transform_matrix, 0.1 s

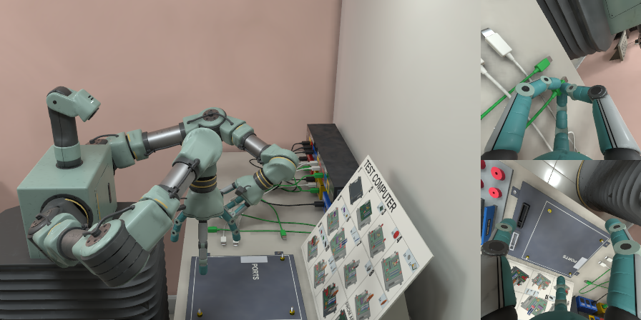R 389 -272 164, 0 0 -100, 0 100 0, 142, tips 0 -82 147, 71 41 147, -71 41 147. L 417 91 45, -77 3 -64, -64 3 77, 5, tips 0 7 142, 13 -1 144, -11 -4 144. Base. Camera 446 -1233 805, 2 91 -41, 100 -2 0
right matrix: -1.000 0.000 -0.002 0.389 0.000 1.000 0.001 -0.272 0.002 0.001 -1.000 0.164; gripper: 0.142; thumb: 0.000 -0.082 0.147; index: 0.071 0.041 0.147; middle: -0.071 0.041 0.147
left matrix: -0.045 -0.640 -0.767 0.417 -0.999 0.034 0.030 0.091 0.007 0.767 -0.641 0.045; gripper: 0.005; thumb: 0.000 0.007 0.142; index: 0.013 -0.001 0.144; middle: -0.011 -0.004 0.144
base: 0.000 0.000 0.000

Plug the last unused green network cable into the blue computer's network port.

right matrix: -1.000 0.000 -0.002 0.388 0.000 1.000 0.000 -0.272 0.002 0.000 -1.000 0.164
left matrix: -0.261 -0.709 -0.655 0.417 -0.965 0.197 0.173 0.106 0.006 0.677 -0.736 0.049; gripper: 0.010; thumb: 0.000 -0.006 0.134; index: -0.014 0.008 0.127; middle: 0.014 0.008 0.126
